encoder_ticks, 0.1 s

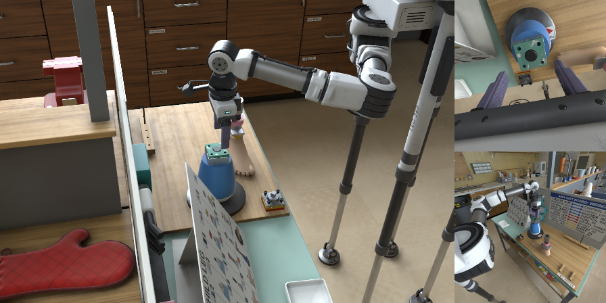R joints -70 97 80 95 -99 -100 -27, 727 193 1042, 0 -1 -100, 0 -100 1, 75. Torso joints 667. Base. Camera 989 1282 1865, -20 -76 -62, -97 23 3
1252,3155,2953,3132,923,916,1745,75,667,0,0,2048

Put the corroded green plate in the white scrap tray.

1265,3153,2956,3121,930,923,1739,75,667,0,0,2048
